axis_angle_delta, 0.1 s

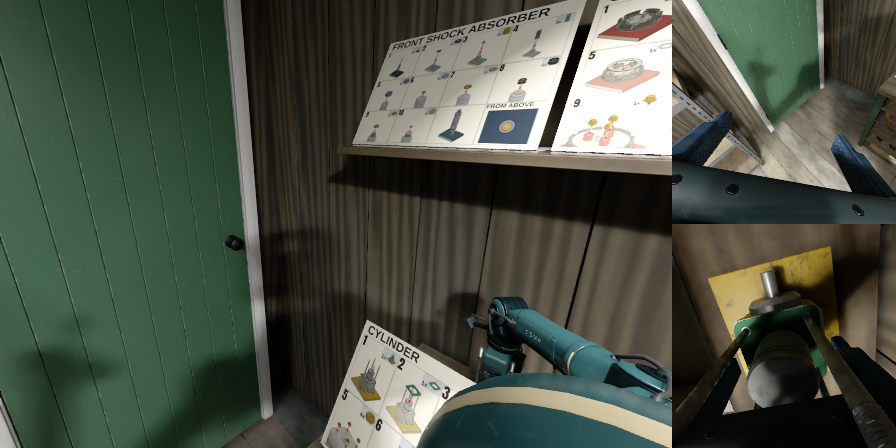R 167 -745 116, 0 0 -100, -6 -100 0, 100. L 418 265 499, 68 -51 -53, -73 -55 -41, 110. Base. Head -50 17. Camera 90 -72 693, 62 -73 -29, -76 -64 0

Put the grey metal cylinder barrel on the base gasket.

right position: 0.0 0.0 3.5
left position: 0.0 0.0 0.0
base: 0.0 0.0 0.0
